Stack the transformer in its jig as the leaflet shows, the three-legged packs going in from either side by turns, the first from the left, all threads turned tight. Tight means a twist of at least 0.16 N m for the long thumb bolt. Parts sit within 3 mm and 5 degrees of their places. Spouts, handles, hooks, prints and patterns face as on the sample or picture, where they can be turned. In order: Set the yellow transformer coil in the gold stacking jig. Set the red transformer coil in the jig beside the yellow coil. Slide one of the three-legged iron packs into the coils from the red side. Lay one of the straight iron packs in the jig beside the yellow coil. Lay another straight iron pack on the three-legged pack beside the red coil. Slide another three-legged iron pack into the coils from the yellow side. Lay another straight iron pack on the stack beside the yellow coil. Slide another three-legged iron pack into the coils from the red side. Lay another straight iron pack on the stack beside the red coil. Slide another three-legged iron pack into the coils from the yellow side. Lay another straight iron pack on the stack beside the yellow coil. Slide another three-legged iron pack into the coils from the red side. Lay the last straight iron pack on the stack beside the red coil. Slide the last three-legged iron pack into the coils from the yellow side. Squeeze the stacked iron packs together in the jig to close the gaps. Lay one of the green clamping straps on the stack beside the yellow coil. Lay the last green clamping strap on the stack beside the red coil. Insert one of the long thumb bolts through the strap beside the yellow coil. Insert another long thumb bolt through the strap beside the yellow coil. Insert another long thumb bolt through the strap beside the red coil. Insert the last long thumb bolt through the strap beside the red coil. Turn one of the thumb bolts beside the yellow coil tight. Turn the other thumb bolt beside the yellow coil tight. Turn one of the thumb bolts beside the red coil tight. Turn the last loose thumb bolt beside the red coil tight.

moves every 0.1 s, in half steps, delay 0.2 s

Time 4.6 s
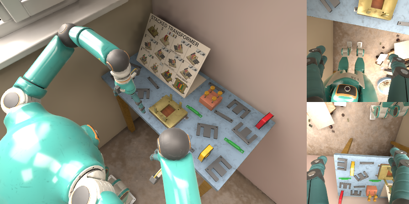C557 R507658287501600501424500565126t500425646i512574647m488574647e510627217 L466665359501600500576500436126t500575645i512426647m488426647e411619408

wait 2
R500500500500498500500
R502500500500496500500
R504500500502494500500
R504500500502490502500
R504500500502488502500
R506500500502484500500e504510500
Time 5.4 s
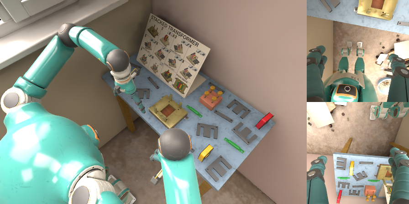C557 R507658287500600502422499562126t500425646i512574647m488574647e510627217 L466665359501600500576500436126t500575645i512426647m488426647e411619408

R508502500502482500500
R508502500504478502500
R510502501504476502500e502512498
R510502503504474500500e506516500
R512502503504472500500e506514500
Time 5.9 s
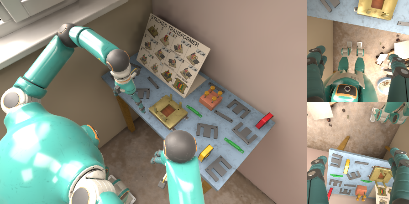C557 R509659287498600504411496545126t500425646i512574647m488574647e510630216 L466665359501600500576500436126t500575645i512426647m488426647e411619408

R512502503506468502500e504514498
R512504503506464502500e504516498
R514504503506462502500e506518500
R516504505508462500500e506520500
R516504507508458500500e508520502
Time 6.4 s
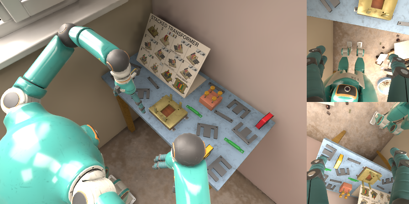C557 R512660288495600508402494518126t500425646i512574647m488574647e511633216 L466665359501600500576500436126t500575645i512426647m488426647e411619408

R516506507508456500500e510522505
R516506509510454501500e510522505
R518506509512450499500e510522507
R517508511512448499500e510522507
R517508513512446499500e511520511
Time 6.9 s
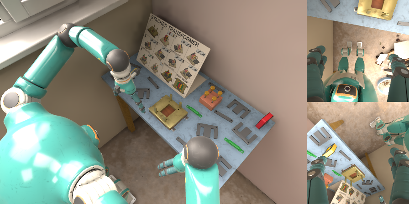C557 R517661290490599513403494477126t500425646i512574647m488574647e513639217 L466665359501600500576500436126t500575645i512426647m488426647e411619408

R517508517512444497500e515522515
R517508519514442497500e517522519
R515508519514440497500e515520517
R515510521514438495500e517520521
R517508525516436493500e519522523
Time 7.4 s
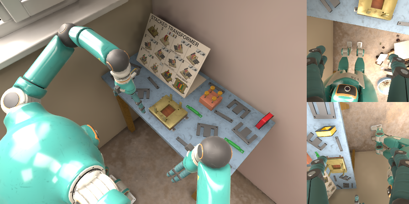C557 R522663295483597518433502426126t500425646i512574647m488574647e518645222 L466665359501600500576500436126t500575645i512426647m488426647e411619408

R514506527516436493500e520520527
R512506529516434493500e518516527 Le500500502
R512508531516434493500e518514529 Le500502502
R512506533519434491500e518512531 Le500500502
R512504533519432491500e518510535
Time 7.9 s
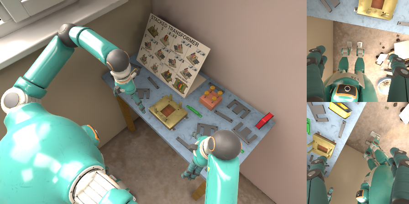C557 R525665303477595521488518402126t500425646i512574647m488574647e523650229 L466665359501600500576500436126t500575645i512426647m488426647e411620408

R510502535519430489500e518502537
R508502537517430489500e518502537
R508500537517432489500e518502539
R506498538517432489500e516498537
R506494538517432487500e514488537
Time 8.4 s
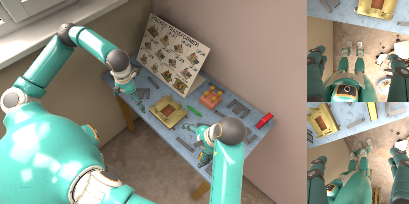C557 R528666312473594519551531420126t500425646i512574647m488574647e528651239 L466665359500600500576500436126t500575645i512426647m488426647e411619408

R504494536517432487500e514488541
R504492534515432487500e512484539
R504490534515434487500e510480537
R504490534513436487500e508476535
R504488532513436487500e506474532
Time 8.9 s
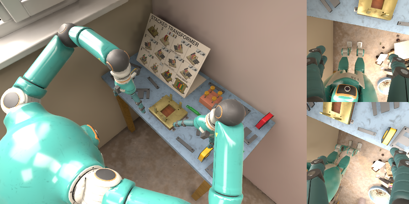C557 R529664321473595516589530466126t500425646i512574647m488574647e531648248 L466665359501600500576500436126t500575645i512426647m488426647e411619408

R502484530511438487500e506476536
R503484526511440489500e504476532
R503484526509440488500e502472530
R505482524509444486500e500466528
R505480520507446486500e499468522
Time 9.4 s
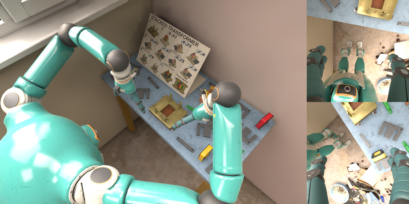C557 R530660330478597510594518530126t500425646i512574647m488574647e533640260 L466665359501600500576500436126t500575645i512426647m488426647e411619408

R505480518505448488500e499470524
R503482518505452488500e497468520
R503480516505454488500e495468516 Le498496502
R505480512503456490500e493470516
R505482510501460490500e495476518
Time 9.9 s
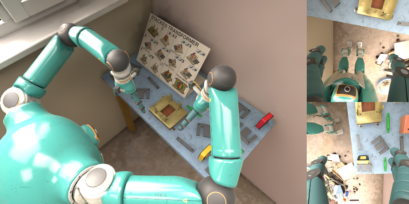C557 R532654335486599506570506571126t500425646i512574647m488574647e532631266 L466665359501600500576499436126t500575645i512426647m488426647e411618408

R506476508501462490500e493472514
R506480506500464492500e493474512
R506482506500468492500e492472506
R506484504500472492500e494478506
R504482502500474492500e494478506
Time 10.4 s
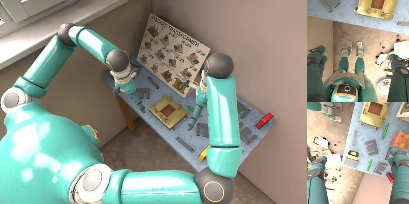C557 R533650337492600502544501590126t500425646i512574647m488574647e531625269 L466665359501600500576500436126t500575645i512426647m488426647e411619408

R504486502498478494500e494482506
R504486502498480496500e494484506
R504488502498482496500e494484504
R502490500500486496500
R502492500500490496500
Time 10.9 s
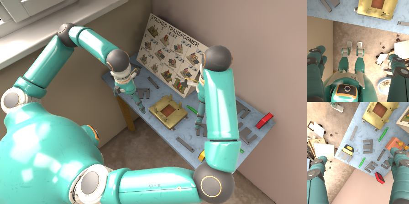C557 R535645338498600500522500598126t500425646i512574647m488574647e529619271 L466665359501600500576500436126t500575645i512426647m488426647e411619408

R502496500498494498500
R502496500500496500500
R500498500500498500500
hold
hold
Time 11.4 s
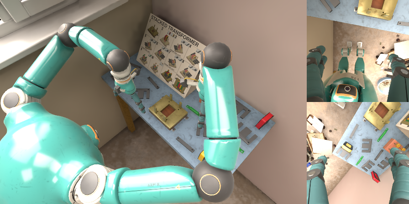C557 R535644338500600500516500599126t500425646i512574647m488574647e529618271 L466665359501600500576500436126t500575645i512426647m488426647e411619408

hold
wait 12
Re496492494 L500502500
R502502500
R500502500e498490496 Le498498500
Re498488496 L500502500
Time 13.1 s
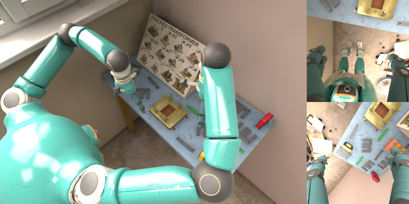C557 R535644338500600500516500599126t500425646i512574647m488574647e528617270 L466665359501600500576500436126t500575645i512426647m488426647e411619408

Re494480492 Le494486496
R502508500e494482494 Le492486496
Re494476492 Le490482493
Re494478494 Le490482491
Re496488496 Le488480491
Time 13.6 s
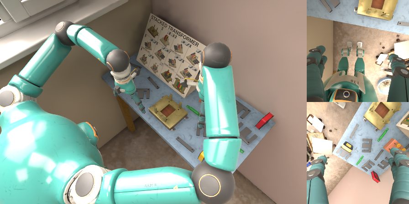C557 R535644338500600500516500599126t500425646i512574647m488574647e527612269 L466665359501600500576500436126t500575645i512426647m488426647e409615407

R500504500e498500500 Le489482489
Re498506502 Le487480487
Re498512504 Le487480485
R500504500e500522508 Le489486487
Re499528510 L500500500e491486487
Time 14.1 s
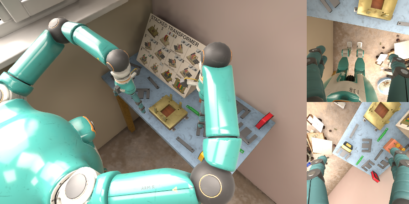C557 R535644338500600500516500599126t500425646i512574647m488574647e526611268 L466665359501600500577500436126t500575645i512426647m488426647e407610404

R500500500e499532514 Le491488489
R498498500e497524510 L500498500
Re498510504
hold
hold
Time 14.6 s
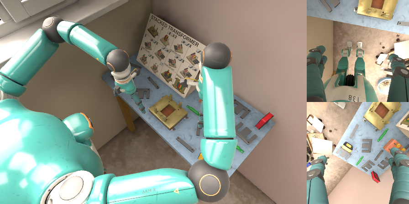C557 R535644338500600500516500599126t500425646i512574647m488574647e526618271 L466665359501600500576500436126t500575645i512426647m488426647e404607401

hold
hold
hold
R500524502502504500500e501498488 L505510490500512500500
R502554506502510500500e501496480 L511526479500528500500
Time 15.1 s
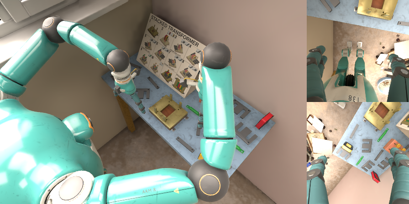C557 R535644338500600500516501599126t500425646i512574647m488574647e526618271 L466665359501600500576500436126t500575645i512426647m488426647e404607401

R506580506500516500500e501506482 L520544467500542500500
R506594508500520500500e505524488 L524556461500554500500
R505600510502522500500 L527562455500562500500
R505604510500522500500 L529568452500566500500
R505596512502522498500 L531564450500568498500
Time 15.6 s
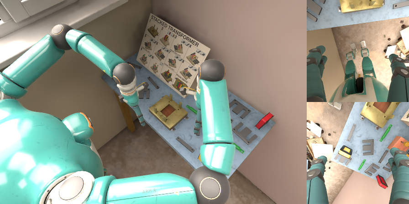C557 R536663340500600500529500596126t500425646i512574647m488574647e526620268 L471676351500600500549500413126t500575645i512426647m488426647e410612397

R503598510502520498500 L529568450500568498500
R504584508500518500500 L527566453500564500500
R504564506500514500500 L524560457500560500500
R502534504 L520546467498548498500
L513532475498534498500
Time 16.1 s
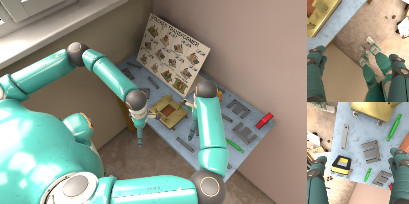C557 R538690343500600500547500588126t500425646i512574647m488574647e527633269 L479696337500600500483500401126t500575645i512426647m488426647e423627385

R500498502 L507516486500518500500
R500500500
hold
hold
hold
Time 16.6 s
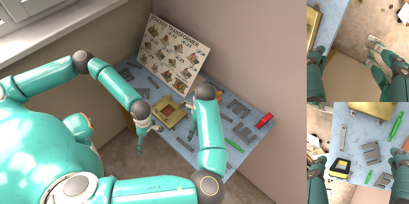C557 R538691343500600500548500588126t500425646i512574647m488574647e527634269 L481700334500600500467500405126t500575645i512426647m488426647e425630382

hold
B500499500
B501497501
L500500500 B501493502
B502488504
B503484505
B504481506
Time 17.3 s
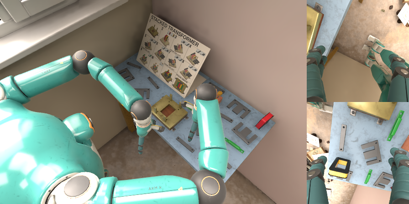C557 R539691343501600500548500588126t500425646i512574647m488574647e529634268 L482700333500600500468500405126t500575645i512426647m488426647e426630381

B504478507
B505475508
B505472509
B506470509
B506468510
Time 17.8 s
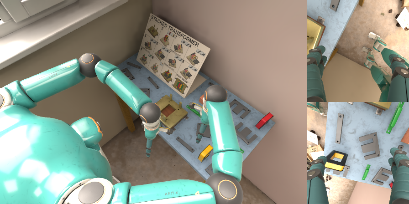C557 R548691340501600500545500589126t500425646i512574647m488574647e542634266 L492700330500600500471500404126t500575645i512426647m488426647e436630375

B507466511
B507464512
B507462512
B507462512
B508462512
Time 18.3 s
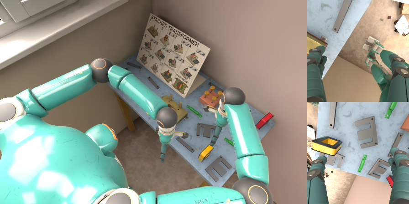C557 R563691338501600500541500591126t500425646i512574647m488574647e560634262 L507700324500600500474500403126t500575645i512426647m488426647e450630367

B508462512
B507463511
B507464511
B507465511
B506467511
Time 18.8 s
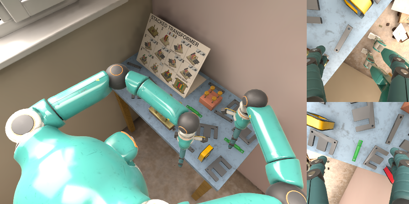C557 R578691335500600500538500593126t500425646i512574647m488574647e576634260 L523700320500600500478500402126t500575645i512426647m488426647e462630361

B506469510
B506471509
B505474508
B504477507
B503480506
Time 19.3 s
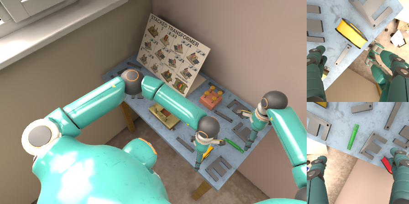C557 R594691333500600500534500594126t500425646i512574647m488574647e596634258 L540700316500600500483500402126t500575645i512426647m488426647e478630354

B503484505
B503487504
B502491503
B501495502
hold
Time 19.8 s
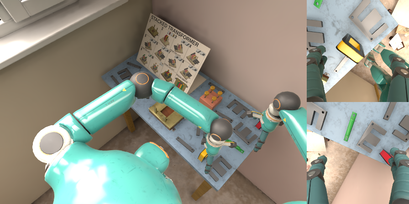C557 R601691333500600500532500595126t500425646i512574647m488574647e604634258 L547700314500600500485500401126t500575645i512426647m488426647e484630351

hold
hold
hold
hold
R500516498500514500500t500507500i500494500m500494500 L500496502500514500500t500493500i500507500m500507500
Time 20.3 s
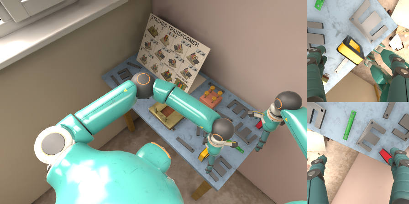C557 R602691333501600500532500595126t500425646i512574647m488574647e605634258 L548700314500600500485500401126t500575645i512426647m488426647e484630351

R498532494500528500500t500512500i500488500m500488500 L500492504500530500500t500488500i500512500m500512500
R498550492500542500500t500511500 L502490504500546500500t500488500i500512500m500512500
R500558492500550500500t500509499i500490499m500490499 L504488506500556500500t500490500i500511500m500511500
R498554492500546502500t500507500i500489500m500489500 L504490506500558500500t500493500i500511500m500511500
R498540494500534500500t500506500i500489500m500489500 L502492506500554500500t500495500i500511500m500511500
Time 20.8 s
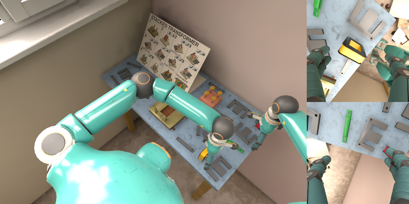C557 R602697332501600500549499587111t500435646i512563647m488563647e605636257 L548699314500600500465500406111t500565646i512437647m488437647e484630351

R500520496500518500500t500506500i500488500m500488500 L500494506500546500500t500495500i500511500m500511500
R500506498500506500500t500506500i500496500m500496500 L500496506498538500500t500494500i500504500m500504500
Rt500507500i500495500m500495500 L502500504498534500500t500493500i500504500m500504500
Rt500508500 L502502504500530500500t500492500i500503500m500503500
Rt500504501i500492500m500492500 L500502502500520500500t500496500i500507500m500507500
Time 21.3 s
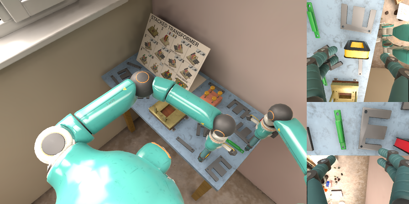C557 R602706330500600500570500571086t500446646i512549647m488549647e605640256 L548697316500600500424500435086t500554646i512451647m488451647e484629352

Rt500499500i500499500m500499500 Lt500500499i500502500m500502500
Rt500499500i500498500m500498500 Lt500500499
Rt500513499i500492500m500492500 Lt500488499i500508499m500508499
Rt500503499i500502500m500502500 Lt500497500i500499500m500499500
Ri500503500m500503500 Li500498500m500498500
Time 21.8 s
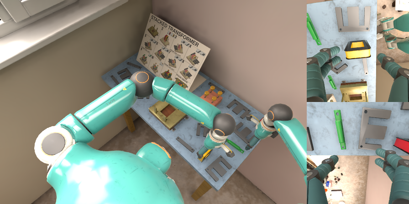C557 R602706330500600500570500571078t500450646i512545647m488545647e605640256 L548697316500600500417500445077t500550645i512455647m488455647e484630352

hold
hold
hold
Lt500501500
hold
hold
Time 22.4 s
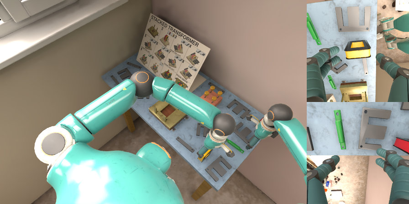C557 R602706330500600500570500571076t500453645i512546647m488546647e605640256 L548697317500600500417500445076t500547645i512454647m488454647e484630352

L502512498
L502524498
L500528498
L500526500
L500522500
L500516500
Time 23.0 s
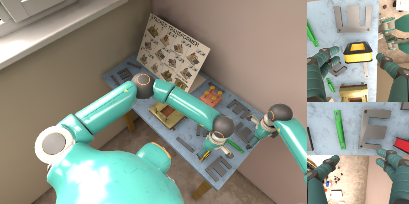C557 R602706330500600500570500571076t500453645i512546647m488546647e605640256 L549702316500600500417500444076t500547645i512454647m488454647e484633352

L500508500
hold
hold
Lt500495500i500505500m500505500
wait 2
Lt500495500i500505500m500505500
